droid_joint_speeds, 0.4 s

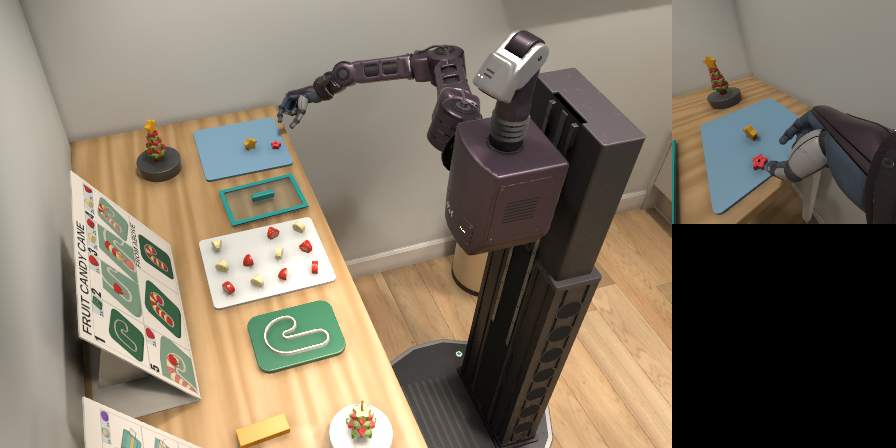R joints 105 117 -117 88 115 -25 20, 336 -588 926, 57 42 -71, 59 -81 0, 16, tips 13 19 105, 13 59 105, 5 37 62, -8 33 55, -18 33 50. Torso joints 642. Base. Camera 619 842 1968, -20 -69 -70, -96 28 0

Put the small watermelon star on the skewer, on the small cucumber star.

[0.02, 0.00, -0.02, -0.02, 0.02, 0.01, -0.02, 0.80, 0.000, 0.000, 0.000, 0.000, 0.000, 0.000, 0.000, 0.000, 0.000, 0.000, 0.000, 0.000, 0.000, 0.000, 0.000, 0.000, 0.000, 0.000, 0.000]
